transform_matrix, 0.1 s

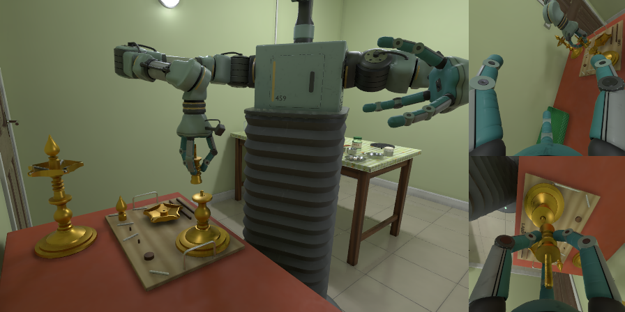R 376 -199 240, 0 0 -100, 71 -70 0, 22, tips 0 -18 145, 17 10 146, -17 10 146. L 411 224 452, 25 -96 -10, -88 -18 -43, 142, tips 0 82 147, 71 -41 147, -71 -41 147. Base. Camera 974 185 459, -88 -40 -25, -41 91 1
right matrix: 0.700 0.715 0.003 0.376 0.715 -0.700 0.004 -0.199 0.005 0.000 -1.000 0.240; gripper: 0.022; thumb: 0.000 -0.018 0.145; index: 0.017 0.010 0.146; middle: -0.017 0.010 0.146
left matrix: -0.397 -0.883 0.249 0.411 -0.200 -0.182 -0.963 0.224 0.896 -0.432 -0.104 0.452; gripper: 0.142; thumb: 0.000 0.082 0.147; index: 0.071 -0.041 0.147; middle: -0.071 -0.041 0.147
base: 0.000 0.000 0.000

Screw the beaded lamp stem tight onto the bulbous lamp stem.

right matrix: 0.648 0.762 0.002 0.369 0.762 -0.648 0.003 -0.185 0.003 -0.001 -1.000 0.231; gripper: 0.008; thumb: 0.000 0.009 0.129; index: -0.017 -0.012 0.117; middle: 0.018 -0.009 0.118
left matrix: -0.399 -0.883 0.249 0.411 -0.201 -0.181 -0.963 0.225 0.895 -0.434 -0.105 0.452
